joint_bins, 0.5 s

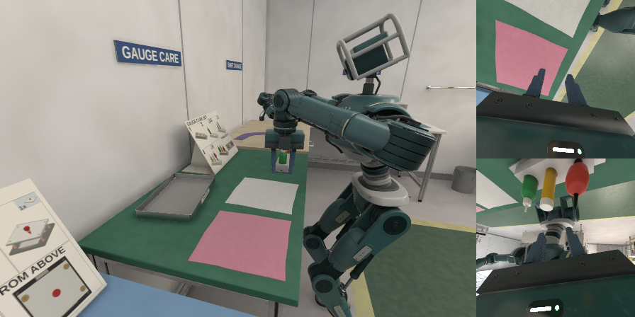R joints 109 69 -106 98 -37 107 54, 330 -290 1057, -57 47 -67, -40 -88 -27, 40. L joints 114 76 -95 119 -76 102 -45, 360 331 1051, 1 0 -100, -100 0 -1, 41. Torso joints 377. Base. Camera 398 1014 1324, 14 -93 -33, -99 -14 -1

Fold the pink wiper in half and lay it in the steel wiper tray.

123 97 142 139 115 120 91 92 128 128 128 128 128 128 128 94 128 128 128 128
